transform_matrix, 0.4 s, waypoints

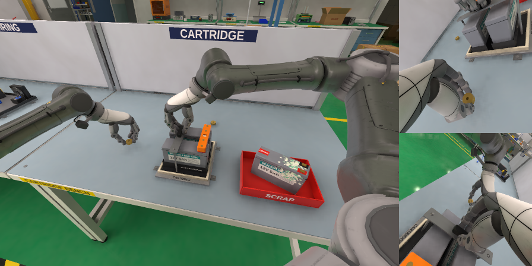R 563 -151 138, 0 0 -100, 51 86 0, 9, tips 16 37 134, 25 62 136, 7 61 135, -11 60 131. L 694 26 46, 0 0 -100, -17 99 0, 16, tips 16 -34 133, 25 -68 135, 6 -65 135, -11 -62 132. Base. Head -24 39. Camera 135 -35 484, 71 -31 -63, -40 -92 0
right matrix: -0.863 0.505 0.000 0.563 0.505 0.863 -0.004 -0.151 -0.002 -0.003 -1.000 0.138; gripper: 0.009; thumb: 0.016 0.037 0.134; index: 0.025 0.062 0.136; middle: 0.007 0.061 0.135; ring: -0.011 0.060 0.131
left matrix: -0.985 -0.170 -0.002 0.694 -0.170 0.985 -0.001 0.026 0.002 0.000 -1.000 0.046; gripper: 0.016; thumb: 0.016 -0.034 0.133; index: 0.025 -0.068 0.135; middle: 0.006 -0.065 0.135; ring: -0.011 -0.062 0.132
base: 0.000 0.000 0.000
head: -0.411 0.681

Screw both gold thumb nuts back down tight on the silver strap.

right matrix: -0.863 0.505 0.001 0.564 0.505 0.863 -0.004 -0.151 -0.002 -0.003 -1.000 0.134; gripper: 0.000; thumb: 0.015 0.059 0.125; index: 0.023 0.050 0.131; middle: 0.007 0.055 0.133; ring: -0.011 0.054 0.128
left matrix: -0.985 -0.170 -0.002 0.694 -0.170 0.985 0.000 0.026 0.002 0.000 -1.000 0.046; gripper: 0.001; thumb: 0.017 -0.056 0.125; index: 0.023 -0.053 0.130; middle: 0.007 -0.059 0.133; ring: -0.011 -0.063 0.132
head: -0.409 0.681
